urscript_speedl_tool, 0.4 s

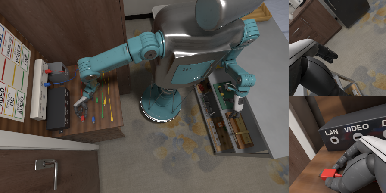R -373 983 218, 16 50 -85, -98 0 -19, 9, tips 16 28 124, 16 60 125, 6 44 68. L 567 867 253, -1 100 6, -21 -6 98, 96, tips 15 12 123, 21 -106 124, 4 -106 125. Base. Camera 994, 4 94 35, 100 -5 0

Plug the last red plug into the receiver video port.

speedl(in_tool([0.035, -0.001, -0.022, -0.15, 0.01, 0.08]), a=5) # right
rq_move(255) # right
set_thumb([0.000, 0.000, 0.000]) # right
set_index([0.000, 0.000, 0.000]) # right
set_middle([0.000, 0.000, 0.000]) # right
speedl(in_tool([0.000, 0.000, 0.000, 0.00, 0.00, 0.00]), a=5) # left
rq_move(0) # left
set_thumb([0.000, 0.000, 0.000]) # left
set_index([0.000, 0.000, 0.000]) # left
set_middle([0.000, 0.000, 0.000]) # left
set_base([0.000, 0.000, 0.000])
